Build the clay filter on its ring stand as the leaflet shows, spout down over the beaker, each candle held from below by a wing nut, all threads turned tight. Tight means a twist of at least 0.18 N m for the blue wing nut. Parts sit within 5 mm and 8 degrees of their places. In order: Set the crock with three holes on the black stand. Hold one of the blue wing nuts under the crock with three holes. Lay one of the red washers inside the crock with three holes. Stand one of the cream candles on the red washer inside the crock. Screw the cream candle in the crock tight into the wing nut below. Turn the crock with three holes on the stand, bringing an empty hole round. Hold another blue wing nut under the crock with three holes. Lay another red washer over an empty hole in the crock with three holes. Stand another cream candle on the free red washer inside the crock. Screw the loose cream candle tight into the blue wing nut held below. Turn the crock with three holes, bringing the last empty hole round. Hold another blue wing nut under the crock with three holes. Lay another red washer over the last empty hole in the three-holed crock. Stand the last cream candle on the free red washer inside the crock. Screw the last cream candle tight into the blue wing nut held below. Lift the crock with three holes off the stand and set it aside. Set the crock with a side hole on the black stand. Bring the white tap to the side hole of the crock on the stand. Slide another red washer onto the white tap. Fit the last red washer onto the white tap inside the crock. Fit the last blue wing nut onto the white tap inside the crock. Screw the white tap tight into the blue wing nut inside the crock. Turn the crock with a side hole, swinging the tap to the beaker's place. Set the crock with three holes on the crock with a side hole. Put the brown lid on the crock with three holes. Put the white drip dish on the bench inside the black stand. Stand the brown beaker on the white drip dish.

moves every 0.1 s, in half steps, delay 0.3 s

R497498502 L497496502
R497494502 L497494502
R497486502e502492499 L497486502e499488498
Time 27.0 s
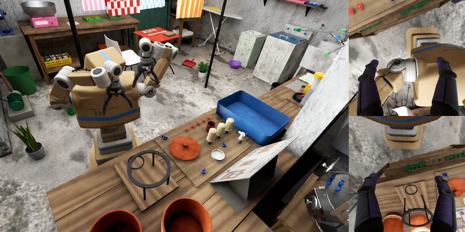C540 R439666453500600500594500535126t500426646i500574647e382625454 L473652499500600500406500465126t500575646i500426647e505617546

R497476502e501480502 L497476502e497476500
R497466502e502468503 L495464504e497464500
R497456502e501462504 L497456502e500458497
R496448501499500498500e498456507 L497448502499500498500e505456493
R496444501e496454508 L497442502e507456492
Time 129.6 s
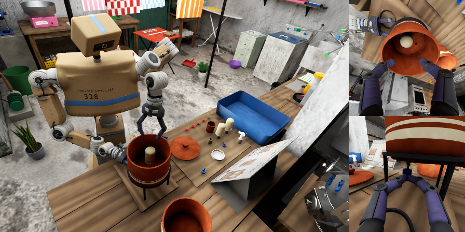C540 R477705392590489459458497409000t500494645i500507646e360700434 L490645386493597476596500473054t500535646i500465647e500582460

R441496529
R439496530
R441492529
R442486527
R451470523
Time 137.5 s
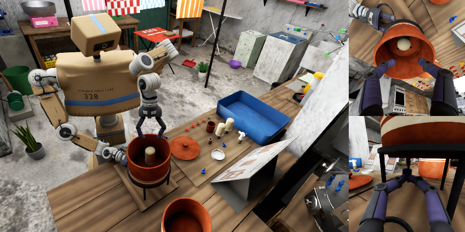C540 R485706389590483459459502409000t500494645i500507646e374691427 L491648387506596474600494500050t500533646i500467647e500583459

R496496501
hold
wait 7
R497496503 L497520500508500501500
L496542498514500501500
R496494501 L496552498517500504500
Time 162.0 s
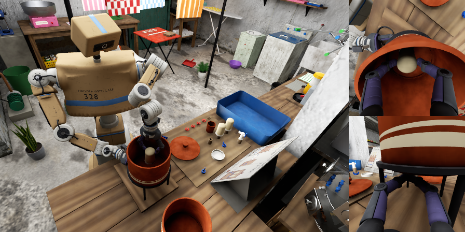C540 R486701388589483459459502409000t500493645i500507646e373689423 L491671386500600500592500460041t500530646i500472646e489595446

L498498504500386500500e495520488
L498498504500412500500t500497500i500505500
L498498504499452498500t500489498i500517496
L498500504500510500500t500482495i500527491
L500500503500566500500i500525492
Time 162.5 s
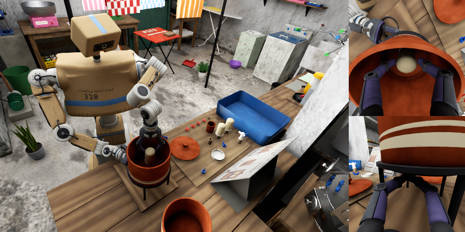C540 R486701388589482459459502409000t500493645i500507646e373689423 L490671386500600500596500528046t500531646i500469646e489598444

L500498503500602500500t500487497i500519495
L498498504500614500500t500492498i500513497e499490506
L498498504500590500500t500496499i500507499
L497498503499548498500t500499500i500501500
L497498503499490498500t500502500i500498500
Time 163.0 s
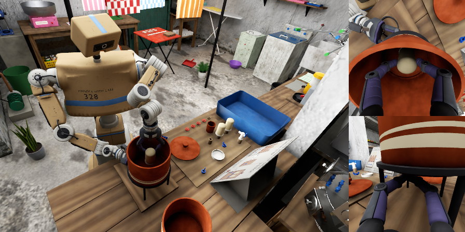C540 R486700388590483459459502409000t500493645i500507646e374689423 L491671386500600500599500488039t500528645i500473646e489596445

L497498503500432500500t500503500i500497500
L497498503500396500500
L497498503500386500500e493520488
L498498504500410500500t500497500i500505500
L499498506500452500500t500489498i500517496
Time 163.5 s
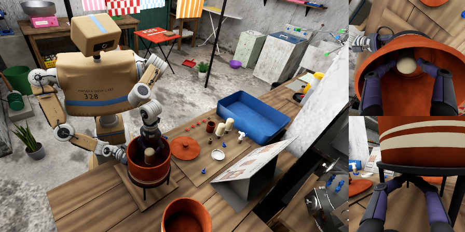C540 R486701388589482459459502409000t500493645i500507646e374689423 L491671386500600500599500489045t500531645i500469646e489598444

L498498504500512500500t500481495i500529491
L498498504500568500500t500481494i500529490
L498498504500602500500t500485496i500523493
L498498504500612500500t500489497i500516496e504492507
L498498504500588500500t500494499i500508498
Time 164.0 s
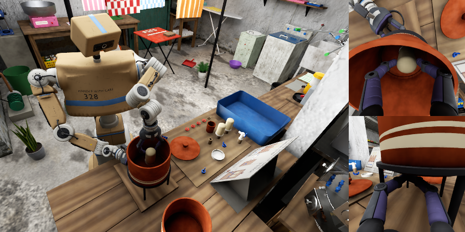C540 R486700388590482459459502409000t500493645i500507646e373689423 L490671386500600500598500518039t500528645i500472646e489598444

L498498501500548500500t500499500i500501500
L497498503500488500500t500502500i500498500
L497498503498432501500t500503500i500497500
L497498503498398501500
L498498504500388500500e493520488
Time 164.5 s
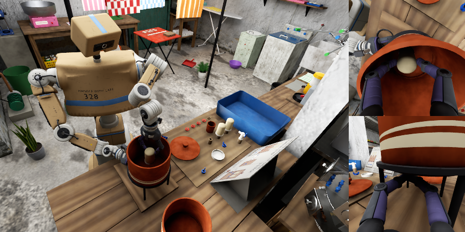C540 R486701388589482459459502409000t500493645i500507646e374689423 L491671386500600500591500460042t500529646i500471646e489596445

R497496503 L498498504502410499500t500497500i500506500
L499498506502452499500t500488498i500519496e493506495
L498500504500510500500t500479494i500531490
L501498504500568500500t500480493i500531488
L499498506500602500500t500484495i500524492
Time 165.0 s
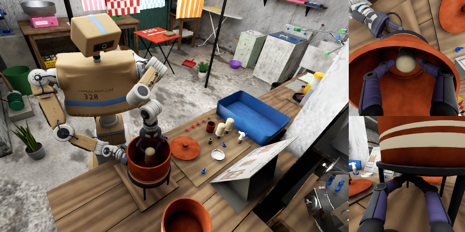C540 R486700388590482459459502409000t500493645i500507646e373689423 L490670386500600500592500539042t500529645i500471646e488599443

L498498504500614500500t500489498i500517496e498494504
L497498503500590500500t500492499i500512498
L497498503499546498500t500494499i500509498
Lt500496499i500507499
Lt500497499i500505499
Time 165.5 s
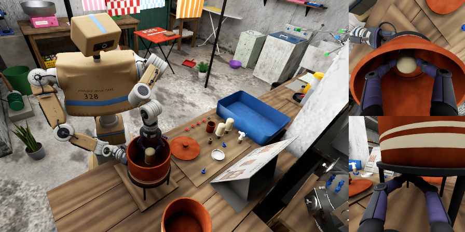C540 R486700388589482459459502409000t500493645i500507646e373689423 L491671386500600500595500469040t500528645i500472646e489595445

Lt500498500i500504500
Lt500498500i500502500
L498500501501500502500t500499500i500501500
L497500500501476502500t500502500i500498500
L497500500500430500500t500504500i500497500
L498498501500398500500t500503500
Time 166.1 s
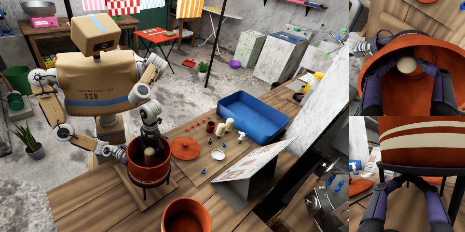C540 R486700388589482459459502409000t500493645i500507646e373689423 L491670386500600500591499459042t500529646i500471647e489595446

L498498504500386500500e495522488
L498498504500412500500t500496499i500506499
L499498506500452500500t500489498i500516497
L498498504500510500500t500481495i500528492
L499498506500568500500t500481494i500528490
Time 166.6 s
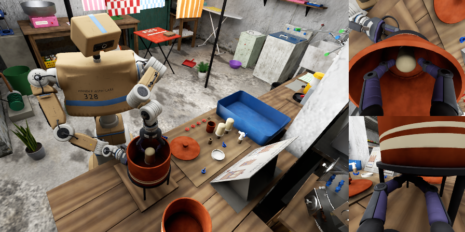C540 R486700388590482459459502409000t500493645i500507646e373689423 L490671386500600500596500528049t500532646i500467647e488599443

Rt500526484i500463474 L499498506500604500500t500489497i500518495
L498498504500612500500t500495499i500509498
L498498504497588500500t500497499i500505499e497494500
L498498504497546500500t500499500i500501500
L498498504500490500500t500501500i500498500
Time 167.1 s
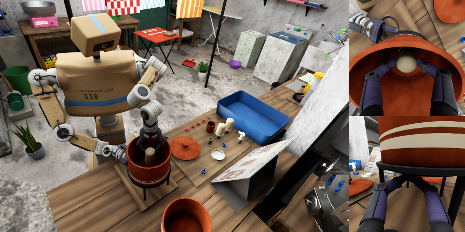C540 R486700388590483459459502409000t500493645i500507646e373689423 L491671386499600501599501488041t500529645i500471646e489596445

L497498503500432500500t500503500i500497500
L497498503500396500500t500502500
L498498504500386500500e491520486
L498498504502410499500t500496499i500506499e489510493
L498498504502452499500t500487497i500520495
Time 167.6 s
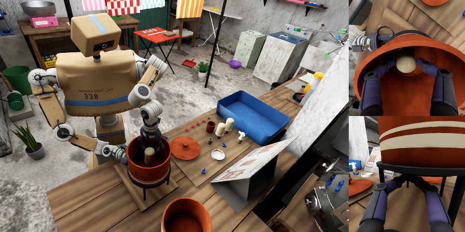C540 R486700388589482459459502409000t500493645i500507646e373689423 L491671386499600500600501499048t500532646i500467646e489598444

L498498504500510500500t500477493i500534489
L498498504500568500500t500476492i500536486
L499498506500602500500t500481494i500529490
L498498504500612500500t500483496i500525493e499492506
L498498504498590501500t500492498i500513497
